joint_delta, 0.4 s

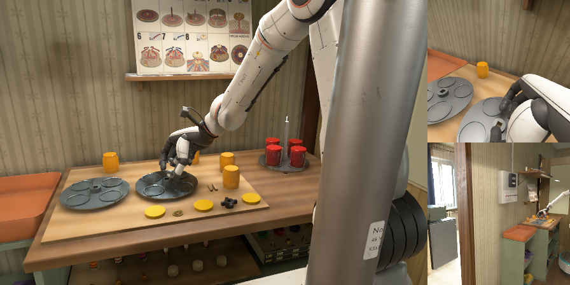R joints -6 15 119 69 31 -68, 615 219 55, -9 49 -87, 98 18 0, 21, tips 24 37 155, 24 96 157, 9 62 105, -14 57 94, -30 55 85. Torso joints 469. Base. Camera -219 321 443, 90 -28 -32, -30 -96 1

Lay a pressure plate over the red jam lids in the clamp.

R499526509575489428501t500500500i500501500m500500500r500500500l501500500
